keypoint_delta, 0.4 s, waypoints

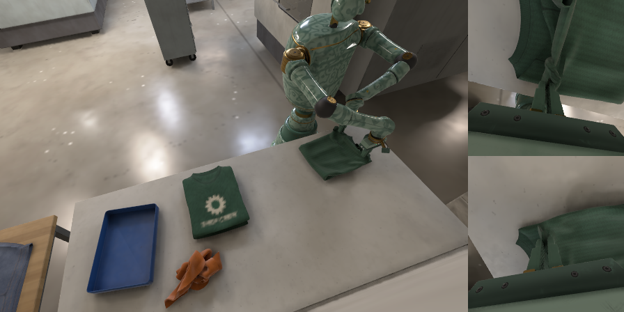R 625 959 711, 1 100 1, -93 1 -36, 9. L 554 958 891, -1 100 -1, -93 -1 -36, 6. Base. Camera 1853, -6 79 61, 100 7 0

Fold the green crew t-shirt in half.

R515537506497499498506499501 L515537505506500502497500499 B500500500
